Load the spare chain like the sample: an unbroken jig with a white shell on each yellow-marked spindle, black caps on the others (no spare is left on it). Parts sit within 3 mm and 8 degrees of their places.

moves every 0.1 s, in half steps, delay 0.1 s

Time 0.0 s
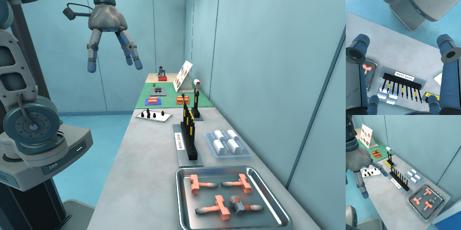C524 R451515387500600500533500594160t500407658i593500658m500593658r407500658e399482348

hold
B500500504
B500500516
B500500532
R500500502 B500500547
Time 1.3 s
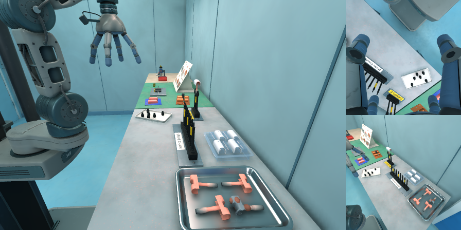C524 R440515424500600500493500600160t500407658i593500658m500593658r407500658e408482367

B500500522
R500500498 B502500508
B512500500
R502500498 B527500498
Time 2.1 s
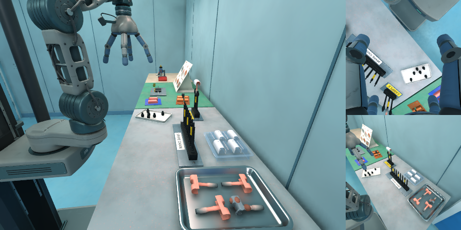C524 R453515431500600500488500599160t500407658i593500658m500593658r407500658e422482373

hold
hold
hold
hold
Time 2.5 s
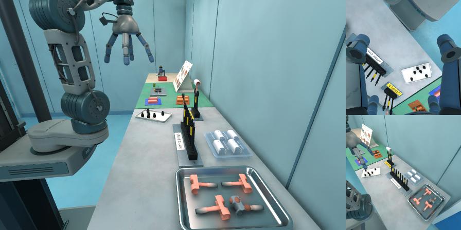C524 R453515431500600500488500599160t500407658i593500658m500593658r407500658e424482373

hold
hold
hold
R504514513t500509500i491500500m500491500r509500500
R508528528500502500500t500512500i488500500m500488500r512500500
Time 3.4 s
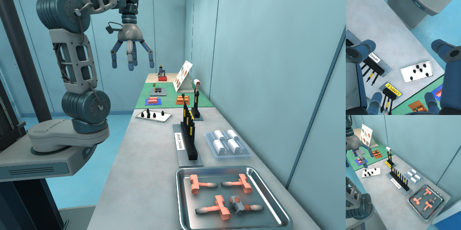C524 R456523438500600499490501600139t500421658i580500658m500580658r420500658e426482378

R514550549502508498500t500512500i489500500m500489500r511500500
R514548549500508498500t500511500i489500500m500489500r511500500
R515548547500510500500t500511500i489500500m500489500r511500500
R515550547502510500500t500512500i489500500m500489500r511500500
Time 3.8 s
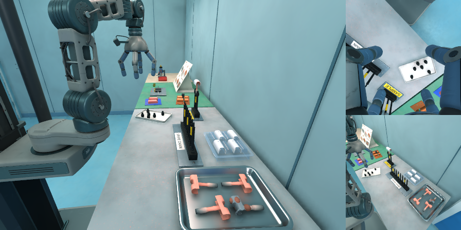C524 R459533449500600499496501600111t500437658i566500658m500566658r434500658e429482385

R515552547502508500500t500512500i489500500m500489500r511500500
R515550545502508500500t500512500i488500500m500488500r512500500
R515550547500510500500t500512500i488500500m500488500r512500500
R513552547500510498500t500512500i488500500m500488500r512500500
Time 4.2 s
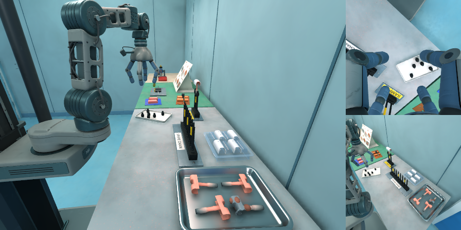C524 R462544459499600500503500600083t500451658i553500658m500553658r447500658e432483393

R513552547502508498500t500513500i487500500m500487500r513500500
R513552545502508498500t500513500i487500500m500487500r513500500
R515552543502508500500t500513500i487500500m500487500r513500500
R515554545500510500500t500506500i487500500m500487500r513500500
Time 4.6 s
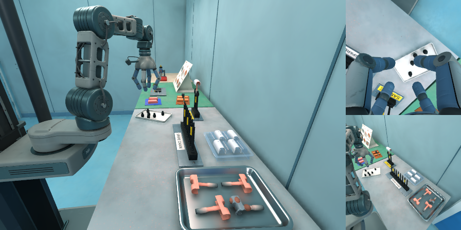C524 R464555468500600500510500600052t500467658i538500658m500538658r462500658e435485403

R513554543500508500500t500502499i495500499m500498499r505500499
R511554542500508498500t500509496i488500495m500488495r512500495
R512556540502508498500t500502500i496500500m500495500r504500500
R512558538t500506498i489500496m500488496r511500496
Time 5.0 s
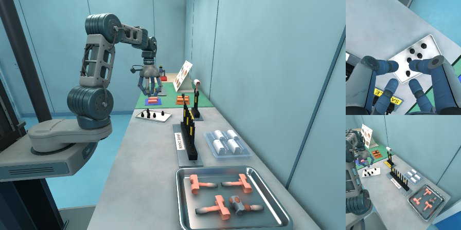C524 R467567477500600499516501599033t500476656i527500657m500528657r473500657e439489413

R511560532502502500500t500511494i480500490m500480490r520500490
R508560528500502500500t500498501i502500501m500502501r498500501
R505552517
R503540507i511500506m500511506
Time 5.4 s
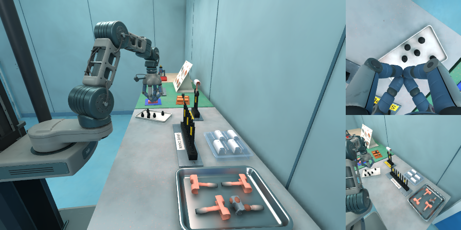C524 R469579485500600499519501598009t500485653i512500651m500513651r488500651e442494422

R500522500i505500503r495500503
hold
hold
R500500498
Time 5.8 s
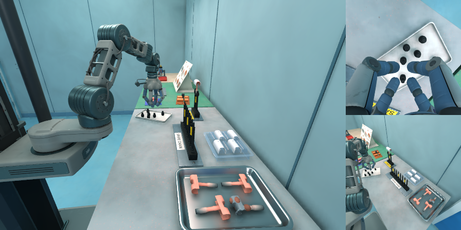C524 R470585486500600500519500598028t500477657i524500658m500523657r476500657e443495424

hold
R500510500
R500526500
R502546500
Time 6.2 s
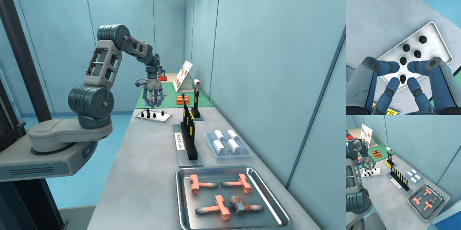C524 R470586486500600500519500598028t500477657i524500658m500524657r476500658e443495424

R502560500e510522512
R500558500e509522509
R500546500
R500530500
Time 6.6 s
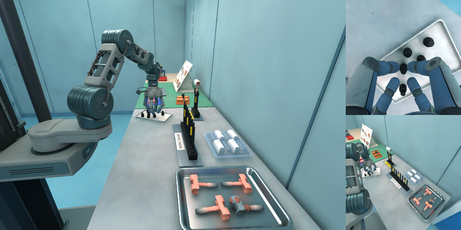C524 R470598486500600500519501598028t500477657i524500658m500524657r476500658e445499427

hold
hold
hold
hold
Rt500504500i495500500m500495500r505500500
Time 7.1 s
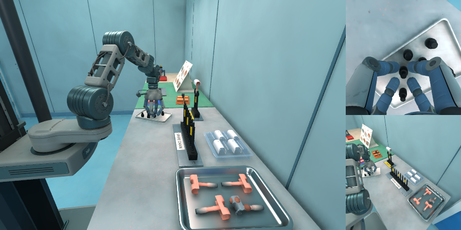C524 R470601486500600500519500598028t500477657i524500658m500524657r476500658e445501428

hold
Rt500504500i494500500m500495500r506500500
Rt500504500i494500500m500495500r506500500
Rt500504500i494500500m500495500r506500500
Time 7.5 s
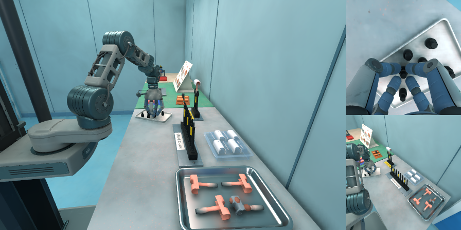C524 R470600486500600500519500598019t500481657i518500658m500519657r482500658e445501428

Rt500504500i494500500m500495500r506500500
Rt500505500i494500500m500495500r506500500
Rt500505500i499500499m500495500r501500499
Rt500501500i497500499m500499500r503500499
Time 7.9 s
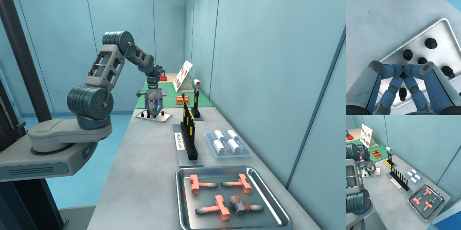C524 R470600486500600500519500598009t500486658i514500659m500514658r486500659e445501428

Rt500504498i490500495m500492496r510500495
Rt500508495i483500491m500485491r517500491
Rt500511493i479500488m500481488r521500488
Rm500482489
